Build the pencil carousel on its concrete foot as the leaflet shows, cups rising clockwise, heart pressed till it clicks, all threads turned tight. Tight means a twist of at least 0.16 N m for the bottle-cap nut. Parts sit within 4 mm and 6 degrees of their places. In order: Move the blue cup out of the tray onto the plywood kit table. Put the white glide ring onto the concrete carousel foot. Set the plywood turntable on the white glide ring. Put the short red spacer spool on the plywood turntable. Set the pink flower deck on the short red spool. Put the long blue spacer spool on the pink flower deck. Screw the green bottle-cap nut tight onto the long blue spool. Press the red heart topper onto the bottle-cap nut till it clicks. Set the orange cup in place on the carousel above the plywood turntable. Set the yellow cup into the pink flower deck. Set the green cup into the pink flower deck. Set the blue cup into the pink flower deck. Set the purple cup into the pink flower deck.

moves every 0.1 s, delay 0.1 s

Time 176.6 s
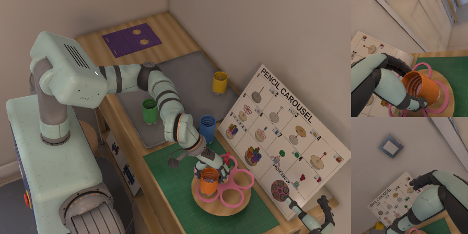C549 R574689352478507597591537518081t513490603i518589604m503590605e502713278 L528737397499600495402500519050t512493605i517431605m504429605e481709473

Lt500499500
L498498501
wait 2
L499501500502500500500
L500503500504500500500
L499506499
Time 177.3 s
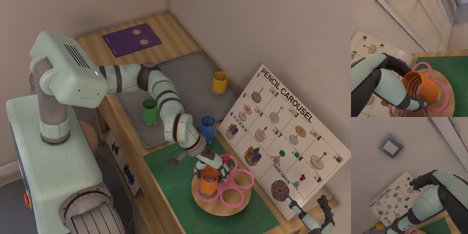C549 R574689352478507597591537518081t513490603i518589604m503590605e502713278 L528738397499600497402499519050t512493605i517431605m504429605e481709472

L499508499501500500500t501499500
L499510500
L498513501
L498517501
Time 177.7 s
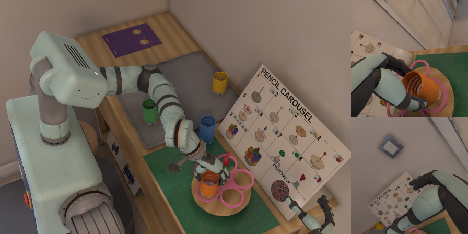C549 R574689352478507597591537518081t513490603i518589604m503590605e502713278 L528741397499600499402499519050t513493605i517431605m504429605e481711471

L498519501
L499517501
L499514500
L499507500
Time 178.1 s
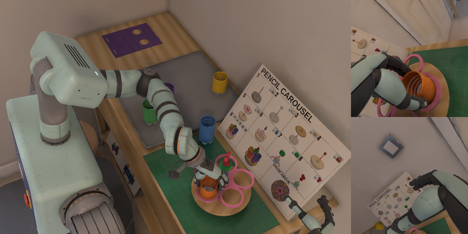C549 R574689352478507597591537518081t513490603i518589604m503590605e502713278 L528751397499600499402499519050t513493605i517431605m504429605e479717471

hold
L498499500t499500500
hold
hold
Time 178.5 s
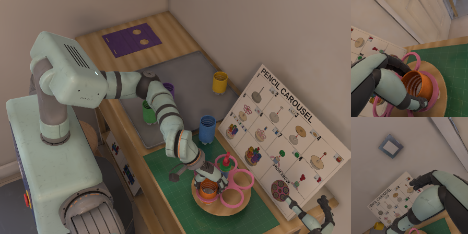C549 R574689352478507597591537518081t513490603i518589604m503590605e502713278 L528752397499600499402499519050t513493605i517431605m504429605e479718471

Lt500499500
Lt501500500i500499500m500499500
L499497501t500504500i500495500m500495500
Lt500508500i500489500m500491500
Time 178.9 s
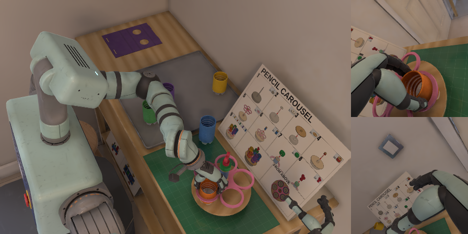C549 R574689352478507597591537518081t513490603i518589604m503590605e502713278 L528752397499600499402499519051t513493605i517431605m504429605e479717471

Lt500510500i500489500m500490500
Lt500507500
hold
L498497500
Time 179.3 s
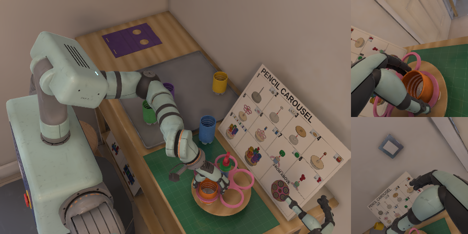C549 R574689352478507597591537518081t513490603i518589604m503590605e502713278 L528752397499600499402499519071t513503605i518419606m504419605e479717471

L498496500
L499493500
L499490501
L499483501
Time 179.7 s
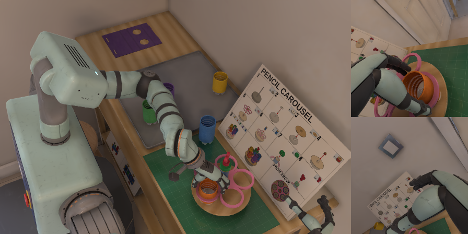C549 R574689352478507597591537518081t513490603i518589604m503590605e502713278 L528750397499600499402499519072t513503605i518419606m504418605e480717471

L499472500
L499462500
L500452500500501500500
L502447499499502500500
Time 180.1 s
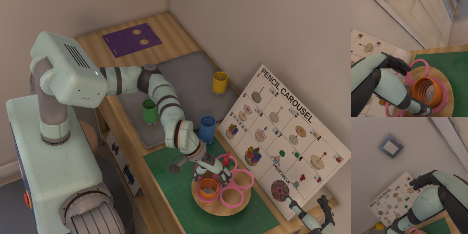C549 R574689352478507597591537518081t513490603i518589604m503590605e502713278 L529737397499600499402499519072t513503605i518419606m504418605e482705471

L503446498498502500500e504470493
L506449497498502500500e503474491
L508455497497503501500e503478490
L511468499496504501500
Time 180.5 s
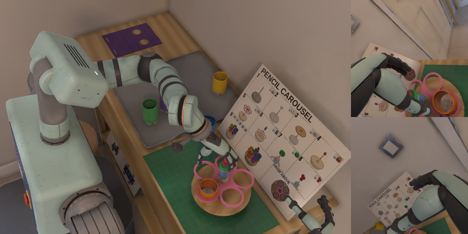C549 R574689352478507597591537518081t513490603i518589604m503590605e502712278 L531717396499600497402499522072t513503605i518419606m504418605e483695469

L515485504494503500500
L516502512493501501500
L515516522493498501500
L513523533492493501500
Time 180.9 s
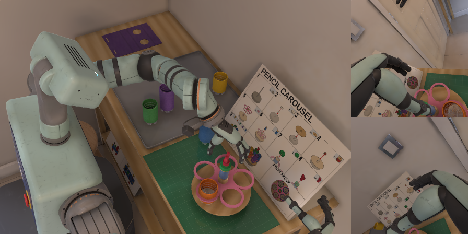C549 R574689352478507597591537518081t513490603i518589604m503590605e502713278 L537710397496599489403499526072t513503605i518419606m504418605e483695469

L509524543492489501500
L506522549493487500500
L503518551494486500500
L501515552495485500500e480520528
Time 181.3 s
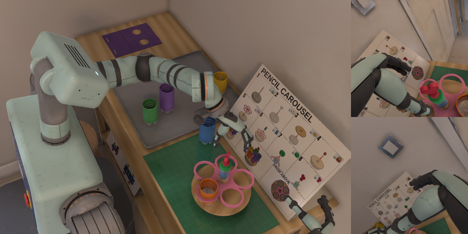C549 R574689353478507597591537518081t513490603i518589604m503590605e502713278 L543720414497597477401500511072t513503605i518419606m504418605e478707481

L500514552495484500500e478519526
L499513553496483500500e477516525
L498511553496483499500
L498511554496483499500
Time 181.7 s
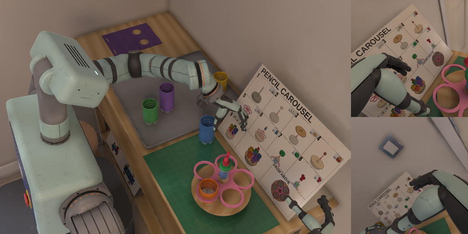C549 R574689352478507597591537518081t513490603i518589604m503590605e502713278 L544728440505595469401500484072t513503605i518419606m504418605e465716497

L497510553496484499500
L496510553496484498500
L495509553496483498500
L495510553496483498500
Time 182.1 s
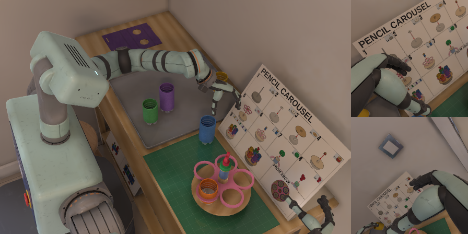C549 R574689352478507597591537518081t513490603i518589604m503590605e502713278 L544732461514593465407500463072t513503605i518419606m504418605e456719504

L495510553497483497500
L494510553497483497500
L494509553497484497500
L493510553497484497500
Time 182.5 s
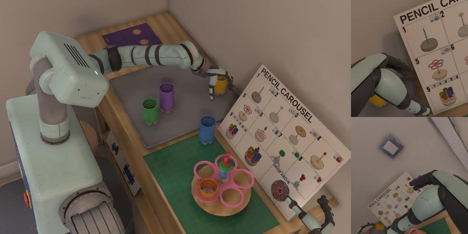C549 R574689352478507597591537518081t513490603i518589604m503590605e502713278 L543738488528589465422500438072t513503605i518419606m504418605e444723511

L493511552497483497500
L493511552497483496500
L493512552497484496500
L493512548498485496500
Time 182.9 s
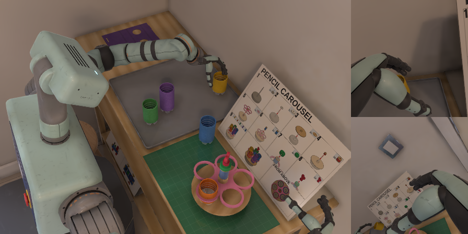C549 R574689352478507597591537518081t513490603i518589604m503590605e502713278 L541742508539586468437499422072t513503605i518419606m504418605e438725513

L494513544499486496500
L496513535499489496500
L499511522499492497500
L501507511500495498500
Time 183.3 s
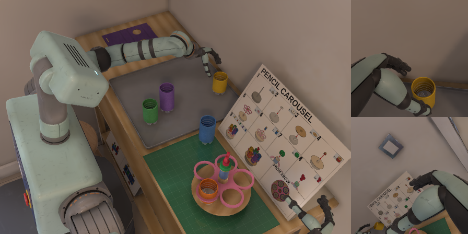C549 R574689353478507597591537518081t513490603i518589604m503590605e502713278 L540749529550582475455500410072t513503605i518419606m504418605e434728514

L500503504
hold
hold
hold
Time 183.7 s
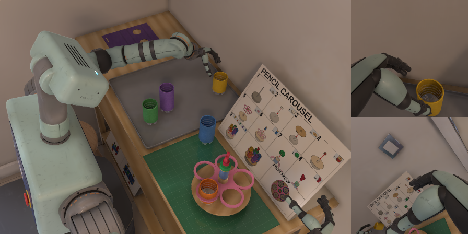C549 R574689352478507597591537518081t513490603i518589604m503590605e502713278 L541751531552582476458500409072t513503605i518419606m504418605e434729513

hold
L499498499
hold
L499498499
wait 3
L503505498t500499500
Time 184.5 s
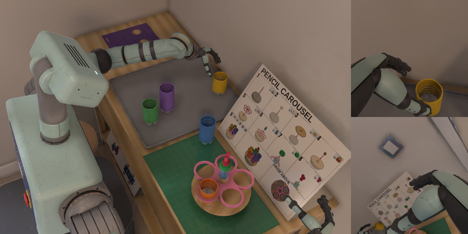C549 R574689353478507597591537518081t513490603i518589604m503590605e502713278 L541751530552582476458500409072t513503605i518419606m504418605e434729513

L508512496t500496501i500502500m500501500
L510517495t500499500i501500500
L511518494t500497500i500502500m500502500
L509515495t500498500
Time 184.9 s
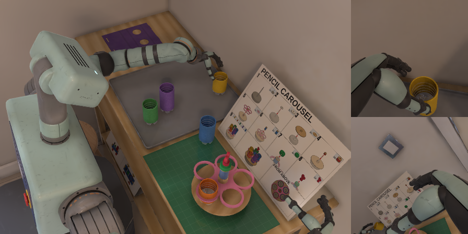C549 R574689353478507597591537518081t513490603i518589604m503590605e502713278 L544756529552582476458500409069t513501605i518420606m504419605e437731511

L506509497500500500500t500500499
L502504499t500499500i500501500m500501500
Lt500501500i500500499
Lt500501500i500499500
